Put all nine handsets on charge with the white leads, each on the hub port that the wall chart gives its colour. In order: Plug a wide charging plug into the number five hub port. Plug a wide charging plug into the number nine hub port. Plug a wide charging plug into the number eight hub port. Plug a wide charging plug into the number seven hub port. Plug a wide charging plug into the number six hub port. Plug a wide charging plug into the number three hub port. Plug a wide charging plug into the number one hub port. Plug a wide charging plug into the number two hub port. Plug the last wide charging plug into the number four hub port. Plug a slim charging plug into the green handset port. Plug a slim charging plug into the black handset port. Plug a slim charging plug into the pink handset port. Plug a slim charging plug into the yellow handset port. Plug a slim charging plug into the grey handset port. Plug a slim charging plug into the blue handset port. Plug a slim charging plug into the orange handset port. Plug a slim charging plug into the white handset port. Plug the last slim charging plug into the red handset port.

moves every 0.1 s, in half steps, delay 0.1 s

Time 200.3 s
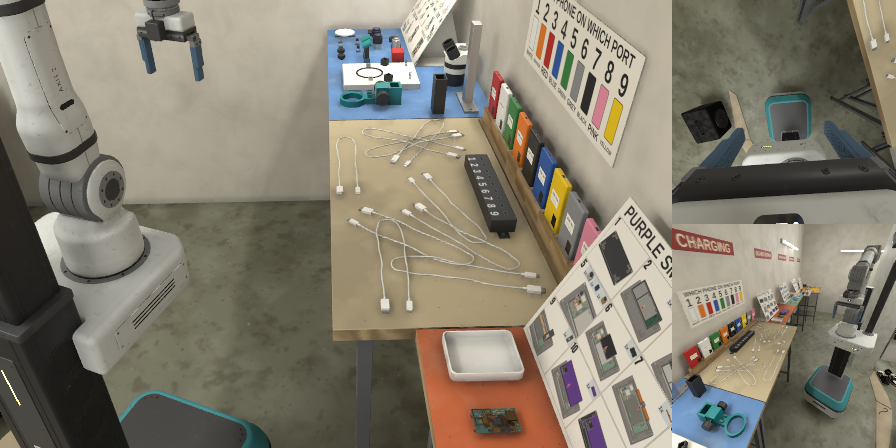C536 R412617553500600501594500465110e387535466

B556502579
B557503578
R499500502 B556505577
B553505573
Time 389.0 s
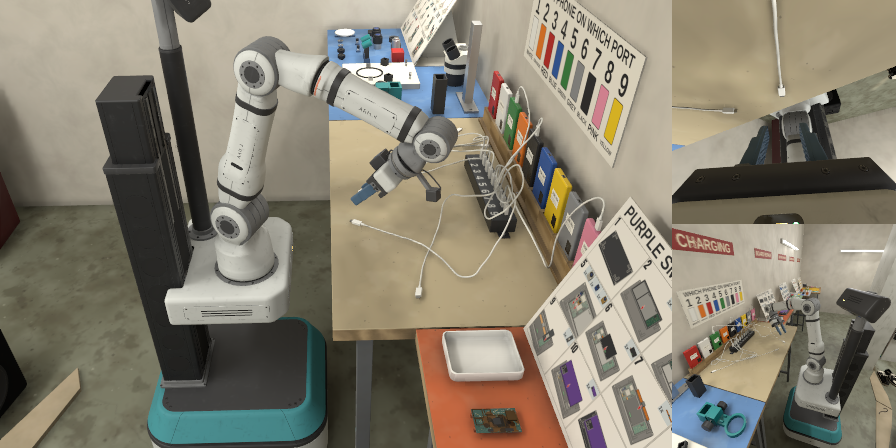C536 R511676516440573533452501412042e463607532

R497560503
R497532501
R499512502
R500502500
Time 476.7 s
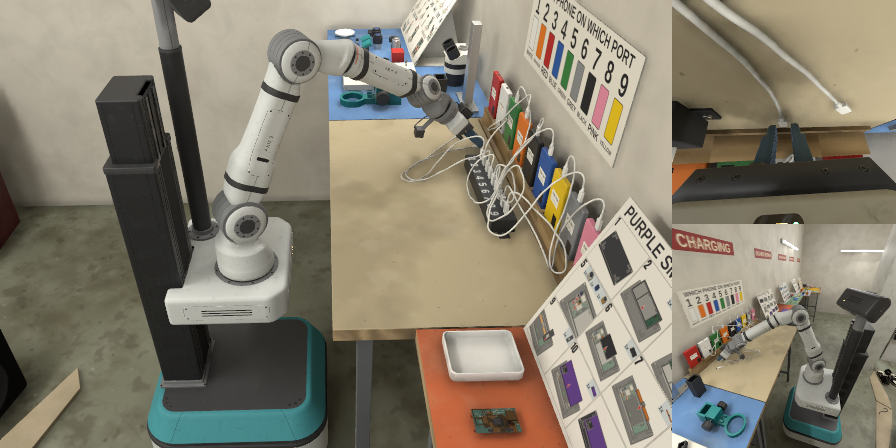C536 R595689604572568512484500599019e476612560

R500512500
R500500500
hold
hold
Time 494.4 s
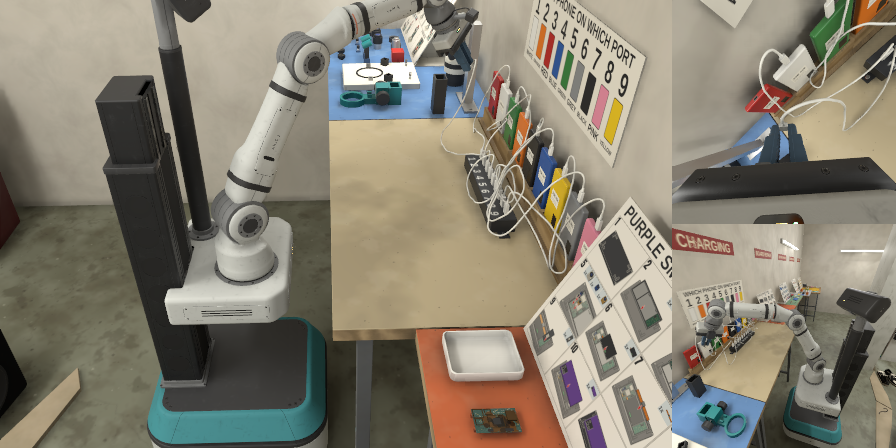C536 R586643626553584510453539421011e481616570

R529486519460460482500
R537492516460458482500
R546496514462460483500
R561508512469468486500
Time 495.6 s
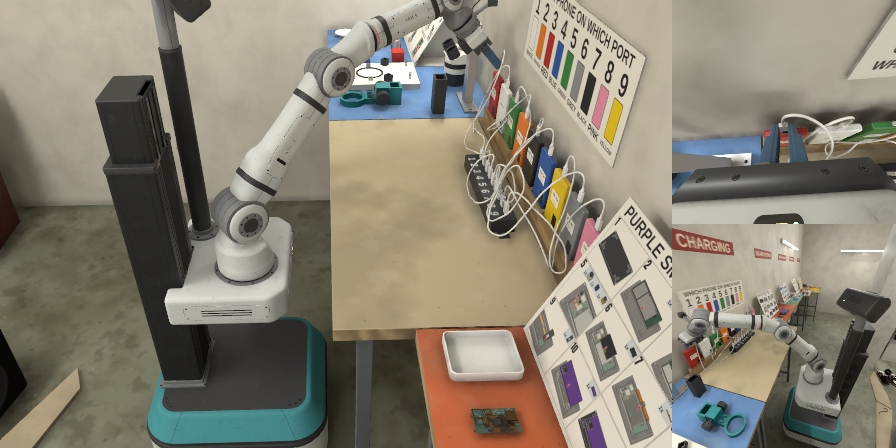C536 R607645632568573501502499400011e495629580

hold
hold
hold
hold
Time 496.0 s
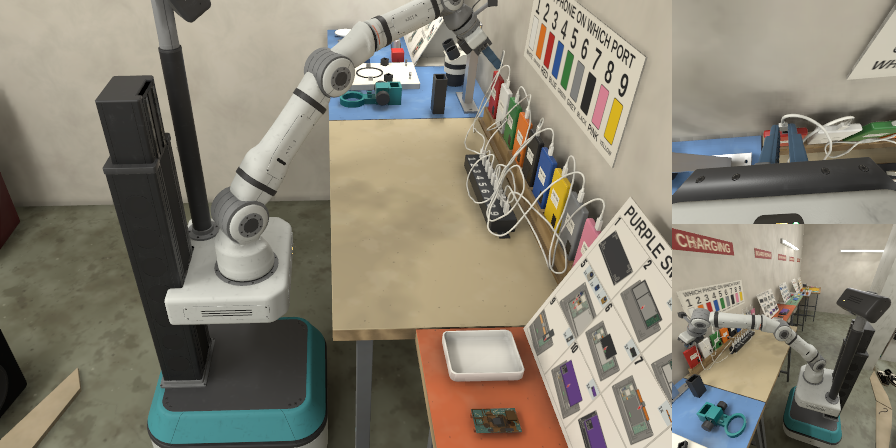C536 R607645632568573501502499400011e495629580

R500504500
R499508497
R499510497
R498510499
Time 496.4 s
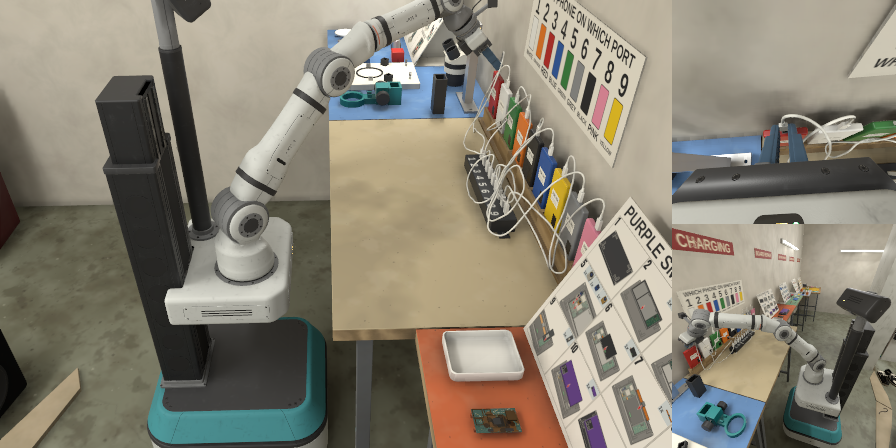C536 R607646632568573501502499400011e494629580

R500512500
R500512500
R500512500
R500514500
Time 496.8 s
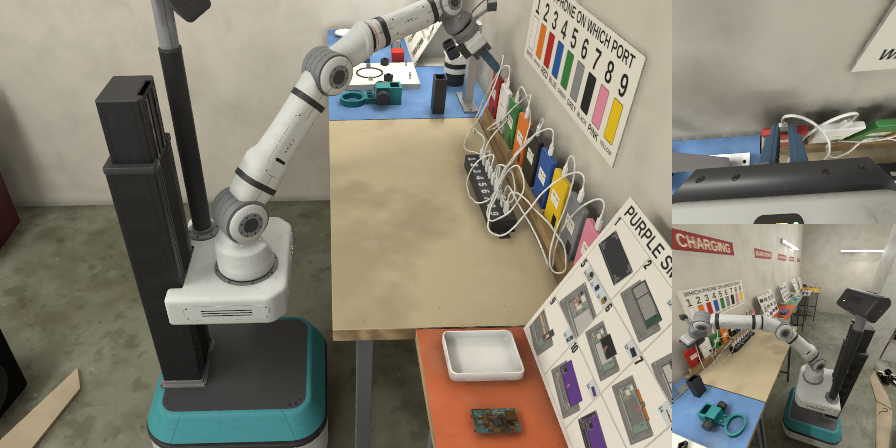C536 R607648632568573501502500400011e493628579

R500516500
hold
hold
R502514501
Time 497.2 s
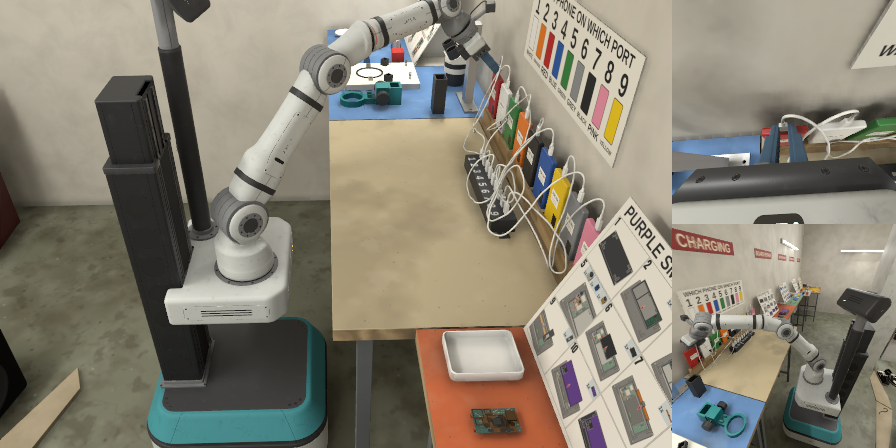C536 R607649632569572501502500400011e493627579

R502518501
R502524501
R502528501
R502532501
R502530501
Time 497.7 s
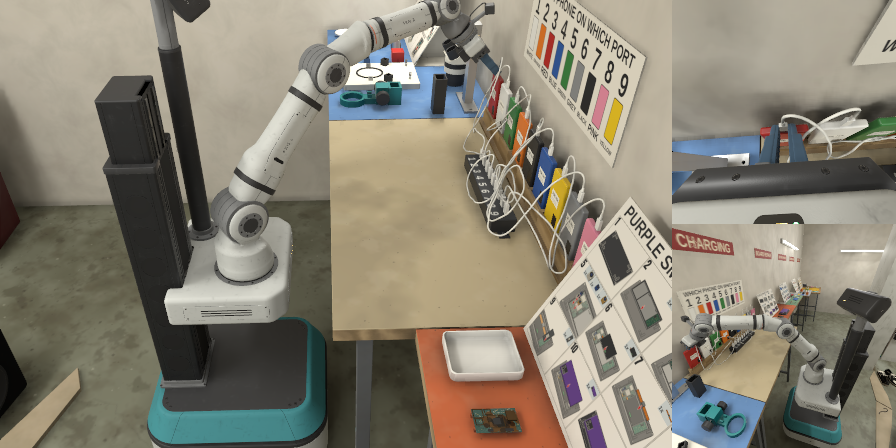C536 R607650632570571502502500400011e492626578

R502534501
R504502502499500502500
R504502502499500506500
R504502502500500504500
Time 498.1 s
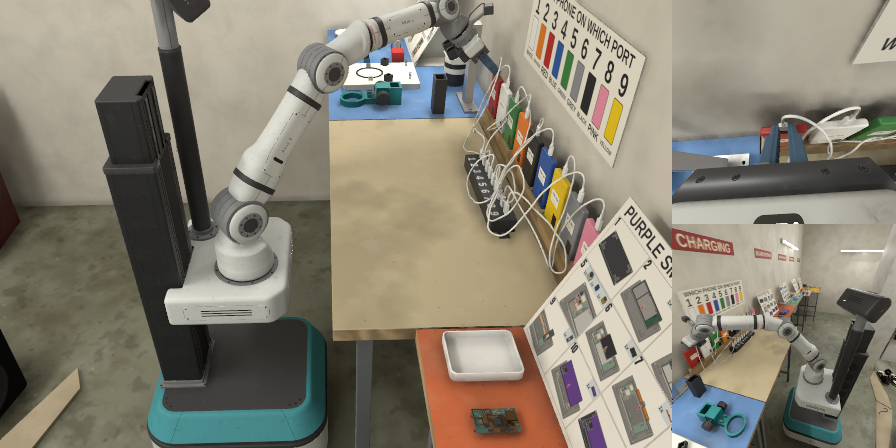C536 R607650632570571502502500400011e491626578

hold
hold
hold
R500504500499500502510
R500504500498500504509
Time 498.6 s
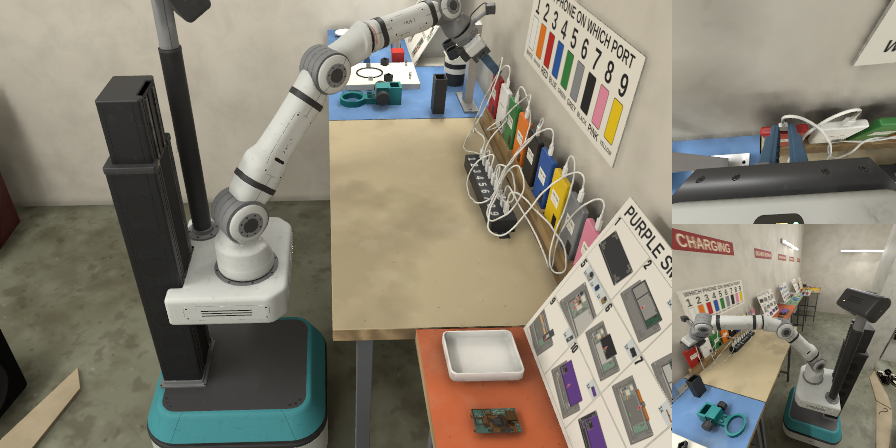C536 R607650632569572502502500400011e492627579

hold
hold
R496494498
R481482498
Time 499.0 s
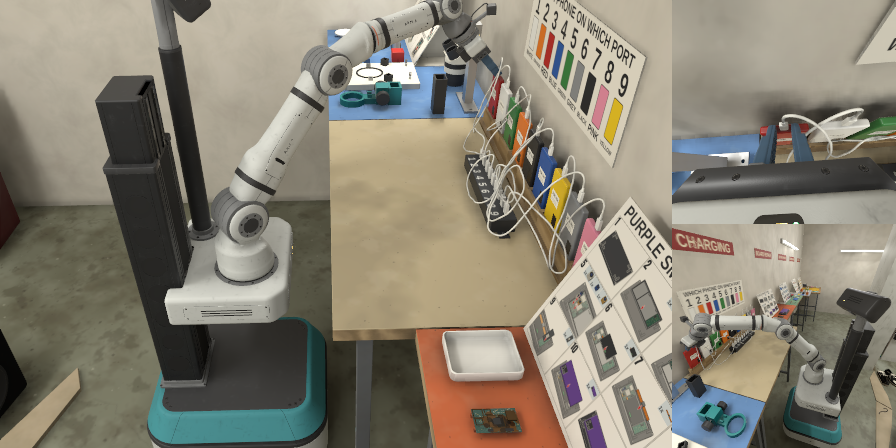C536 R607651632568573501502499400020e493628579

R460464497500500500540
R430446486500500500540
R409436473500500500540
R396436458500500500540
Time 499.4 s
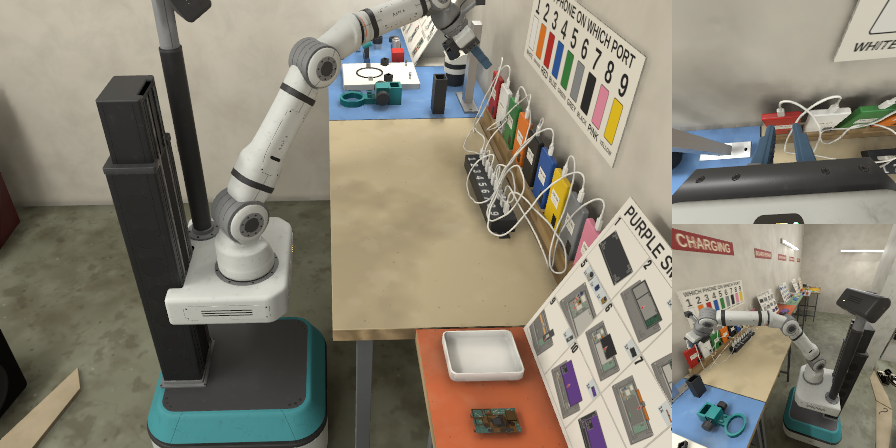C536 R597642630568573501502499400028e486622576

R395444447501500503540
R396452434500500504539
R397454426
R401460423498502504500
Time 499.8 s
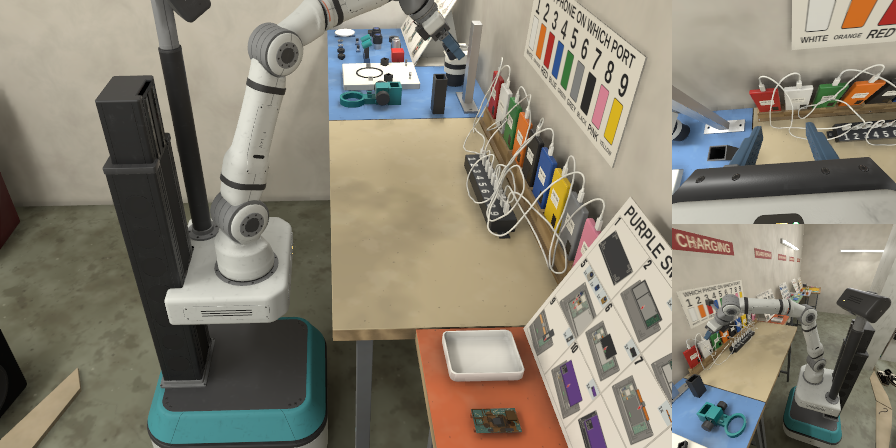C536 R575631617568574502503500400064e466609563

R403464418500502504500
R407466415499500506500
R406468410499500506500
R409470409499502506500
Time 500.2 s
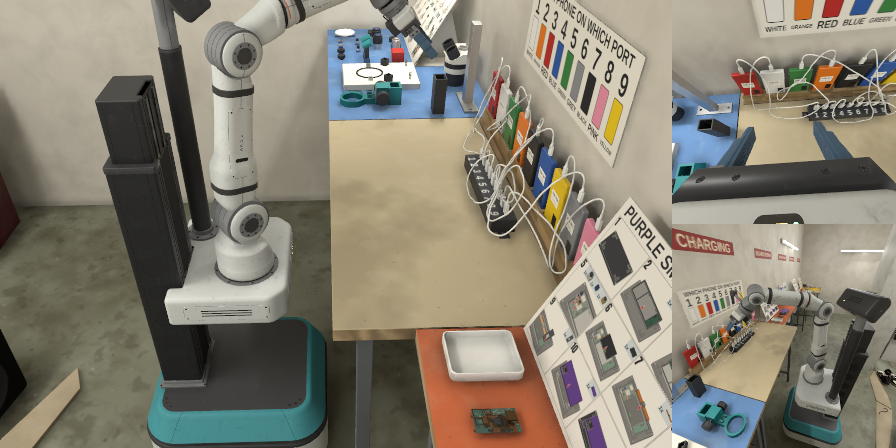C536 R554623599566575501503500400080e446603547

R412472406499502506500
R419476411
R430480421
R446484439499500502500
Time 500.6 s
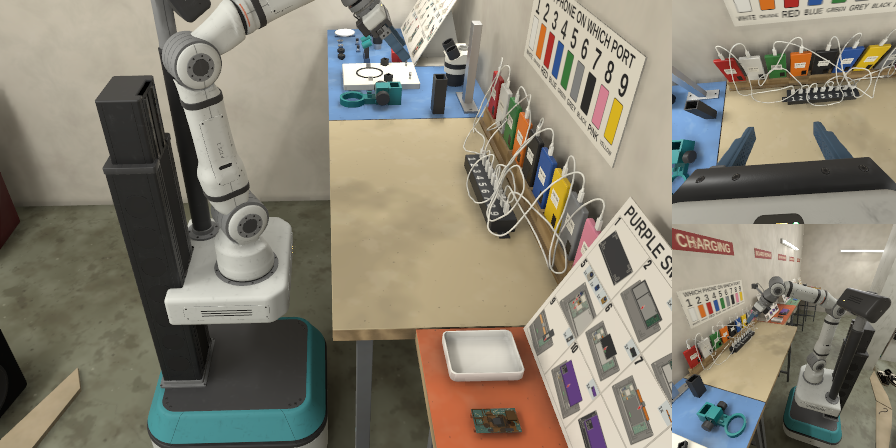C536 R536617580564577501502500400080e427604534

R463488460
R483496479
hold
hold
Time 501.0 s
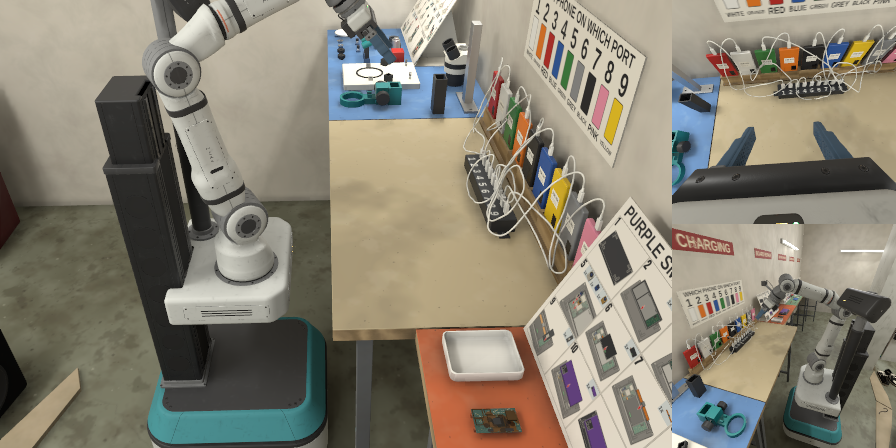C536 R530616572564577501502500400080e417606530

R500498500
hold
hold
hold
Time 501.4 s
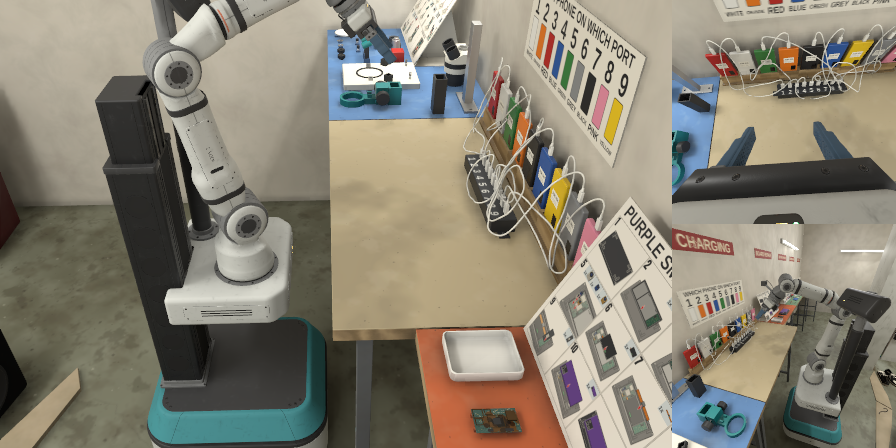C536 R530615572563577501502499400080e418606530

hold
hold
hold
hold
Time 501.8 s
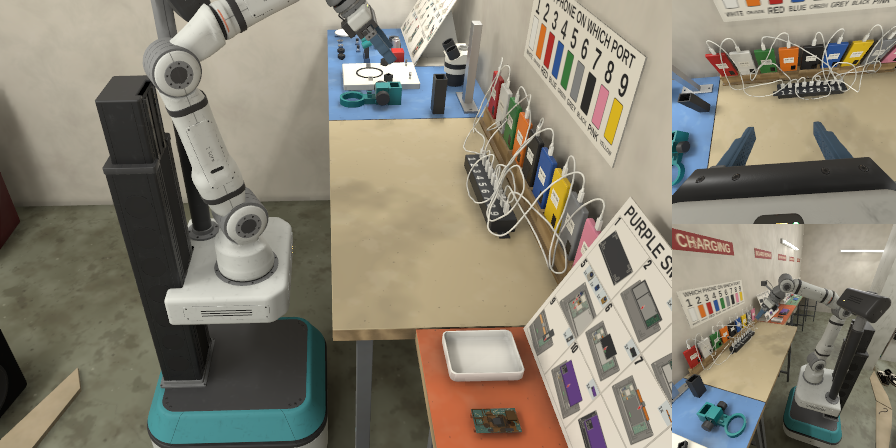C536 R530615572563577501502499400080e418606530

hold
hold
hold
hold
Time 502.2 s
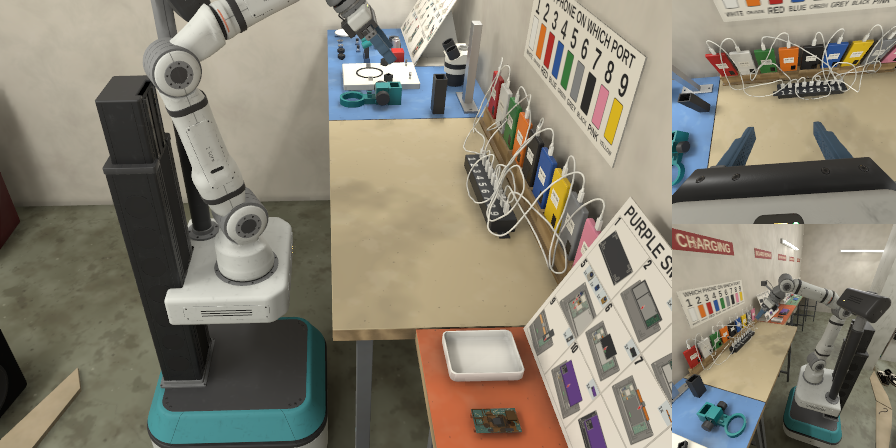C536 R530615572563577501502499400080e418606530

done
